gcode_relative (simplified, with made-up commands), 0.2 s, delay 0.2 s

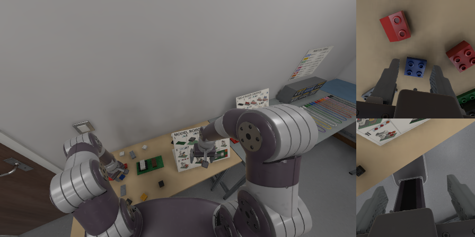R 325 -128 268, 0 0 -100, 0 -100 0, 94. L 340 384 24, 1 0 -100, 88 -47 0, 50. Base. Camera 24 0 865, 72 -1 -69, -1 -100 0

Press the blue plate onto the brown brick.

T2 G91 G1 X0.2 Y0.3 Z-2.0
